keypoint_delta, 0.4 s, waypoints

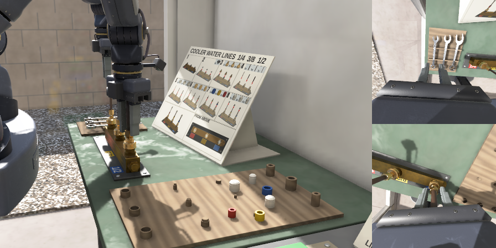R -130 247 888, 0 100 0, 69 0 -72, 31. L -264 181 1326, 0 100 0, 35 0 -94, 24. Base. Camera 1131, 0 26 97, 100 -1 0

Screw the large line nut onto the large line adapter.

R500500500485500459516500540 L500500500500500500500500500 B500500500
